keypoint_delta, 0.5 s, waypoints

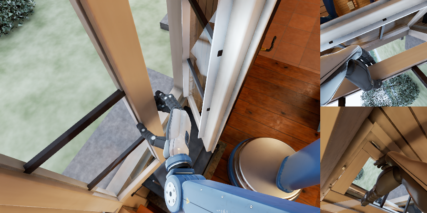R 232 132 583, -69 13 -71, -71 7 70, 136, tips 21 -16 175, 30 148 177, 6 149 178, -18 150 173, -40 147 146. L -96 584 286, -75 29 59, -62 0 -78, 64, tips 22 -23 177, 30 -107 178, 5 -109 178, -18 -109 173, -39 -124 155. Camera 2086, -10 87 48, 99 11 0

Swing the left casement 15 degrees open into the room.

R499499500501501499501500499 L500500500489500484511499513t500509499i500488499m500489499r500490500l500491497
